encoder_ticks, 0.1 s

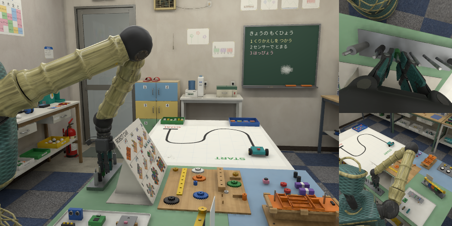R joints 119 29 40 128 -90 -48 -39, 540 -97 808, 0 0 -100, 80 61 0, 17. Torso joints 613. Base. Camera -64 -1298 1309, 63 76 -18, 77 -64 -1
3397,2378,2506,3510,1030,1501,1602,17,613,0,0,2048

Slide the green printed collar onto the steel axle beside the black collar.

3390,2374,2501,3509,1016,1508,1611,0,613,0,0,2048
